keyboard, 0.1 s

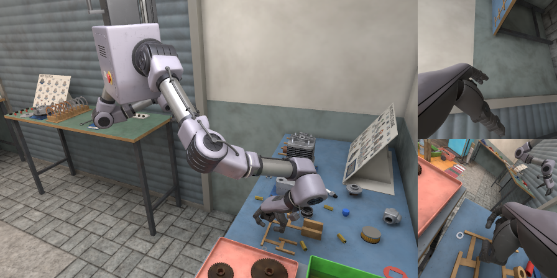R 166 659 696, -5 100 2, -78 -5 63, 14, tips 15 26 108, 23 67 110, 5 43 74, -11 40 66, -27 38 59. L -153 538 1465, -11 74 67, -96 8 -25, 96, tips 15 12 123, 26 -105 124, 5 -106 125, -16 -106 122, -40 -102 103. Base. Camera 707, -2 42 91, 100 6 0

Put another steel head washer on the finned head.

R> a7 f7 s11 q2
